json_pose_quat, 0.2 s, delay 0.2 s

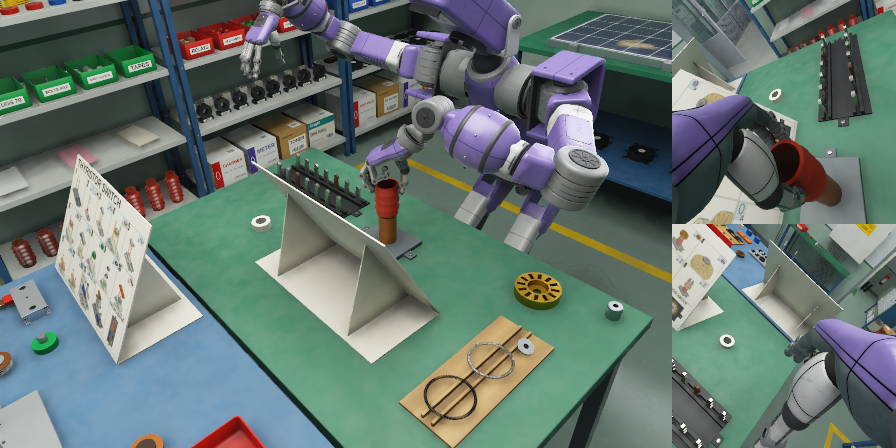R 445 -466 337, 0 0 -100, 97 25 0, 96, tips 15 -12 123, 21 106 124, 4 106 125, -13 107 122. L 462 5 164, 0 0 -100, -50 87 0, 51, tips 15 -13 124, 24 -79 125, 6 -78 125, -11 -43 56. Base. Camera 1175 740 794, -49 -65 -58, -76 64 -7
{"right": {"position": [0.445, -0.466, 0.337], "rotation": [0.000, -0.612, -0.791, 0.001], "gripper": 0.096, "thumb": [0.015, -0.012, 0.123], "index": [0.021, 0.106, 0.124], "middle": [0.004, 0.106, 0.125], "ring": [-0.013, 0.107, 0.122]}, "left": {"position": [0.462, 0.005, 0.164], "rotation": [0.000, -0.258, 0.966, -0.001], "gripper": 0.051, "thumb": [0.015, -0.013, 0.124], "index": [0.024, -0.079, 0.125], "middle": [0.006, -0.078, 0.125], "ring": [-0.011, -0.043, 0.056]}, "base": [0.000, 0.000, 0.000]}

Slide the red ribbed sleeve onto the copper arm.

{"left": {"position": [0.461, 0.005, 0.158], "rotation": [-0.004, -0.258, 0.966, -0.002], "gripper": 0.036, "thumb": [0.017, -0.035, 0.120], "index": [0.023, -0.066, 0.123], "middle": [0.005, -0.067, 0.122]}}
